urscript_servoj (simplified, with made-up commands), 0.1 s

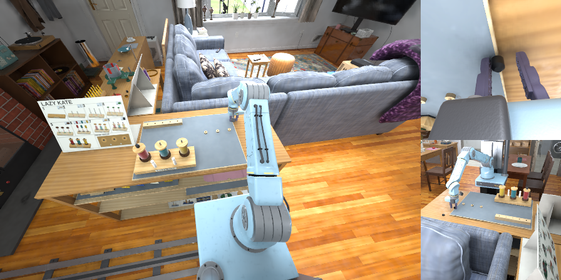R joints 11 63 4 68 -20 58 -20, 702 -101 26, 0 0 -100, -2 -100 0, 33. Torso joints 536. Base. Head -10 52. Camera 14 171 716, 61 -11 -79, -18 -98 0
servoj([0.1893, 1.0962, 0.0686, 1.1810, -0.3530, 1.0149, -0.3526])
rq_move(138)
set_torso([0.536])
set_base([0.000, 0.000, 0.0000])
set_head([-0.1759, 0.9056])

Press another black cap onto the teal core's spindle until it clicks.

servoj([0.1906, 1.0959, 0.0687, 1.1817, -0.3530, 1.0149, -0.3537])
rq_move(223)
